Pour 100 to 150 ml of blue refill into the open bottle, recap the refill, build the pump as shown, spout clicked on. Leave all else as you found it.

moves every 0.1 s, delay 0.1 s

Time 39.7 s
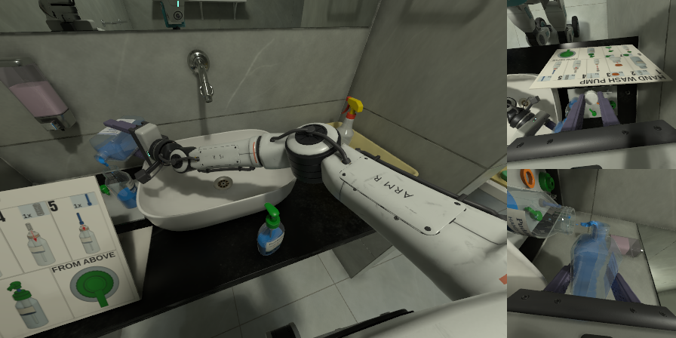C542 R397566363410499543500400497072e526545310 L387547300500600500407500464031e376503230

R500500501496500501500
R500501501493500501500
R500502502490500501500
R501502502488500501500
R501501503486500501500
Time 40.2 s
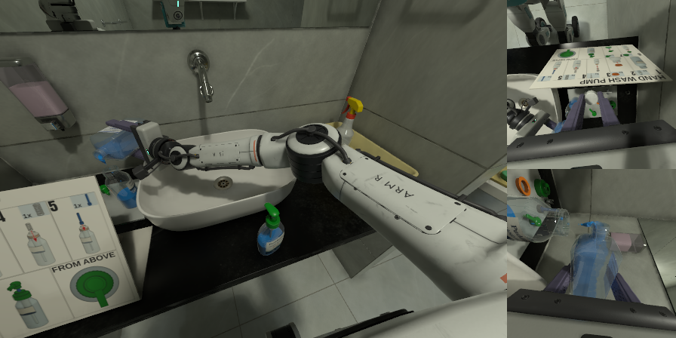C542 R397567364410503543501401510072e526545311 L387547300500600500407500464031e376503230

R500500503486500501500
R500500503489500501500
R500500501493500501500
R501499500496500500500
R501499500
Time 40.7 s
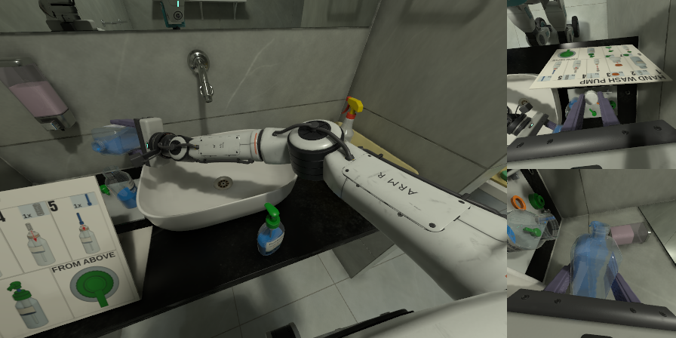C542 R397568365410510541503405530072e527544311 L387547300500600500407500464031e376503230

hold
hold
hold
hold
hold
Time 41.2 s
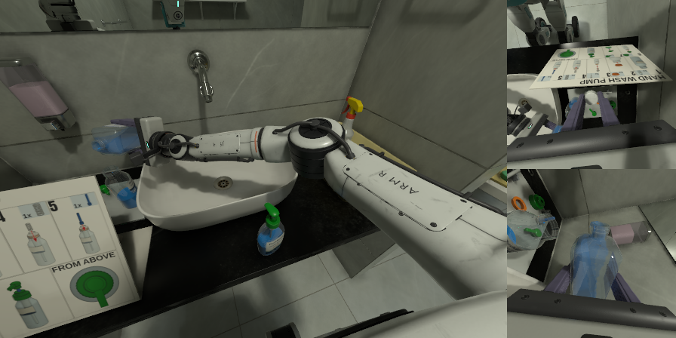C542 R398568365410511541503405531072e527543311 L387547300500600500407500464031e376503230

hold
hold
hold
hold
hold
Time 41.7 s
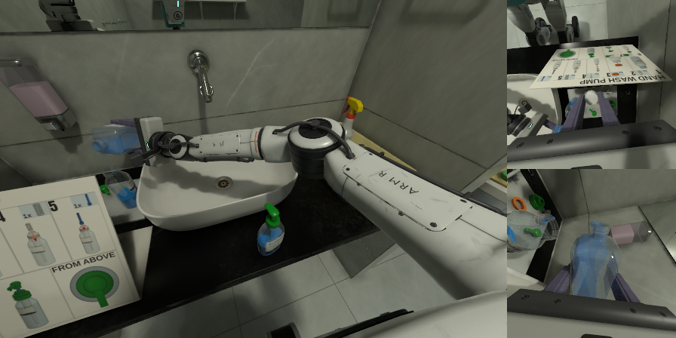C542 R398568365410511541503405531072e527543311 L387547300500600500407500464031e376503230

hold
R500499500
hold
hold
hold
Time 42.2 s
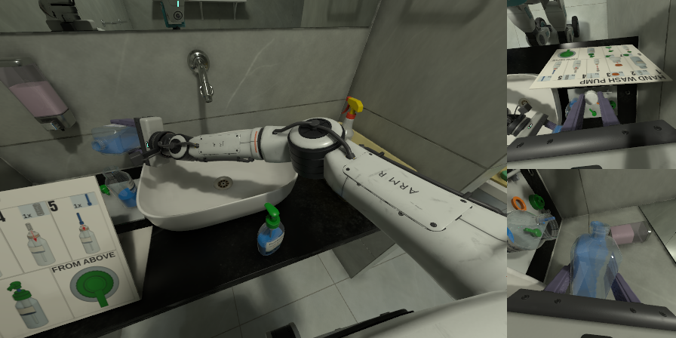C542 R398568365410511541503405531072e527543311 L387547300500600500407500464031e376503230

hold
hold
hold
hold
hold
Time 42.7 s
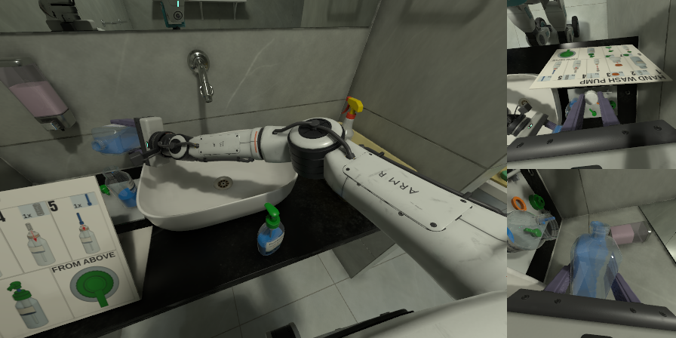C542 R398568365410511541503405531072e527543311 L387547300500600500407500464031e376503230

hold
hold
hold
R502497499497501501500
R504494498493502501500
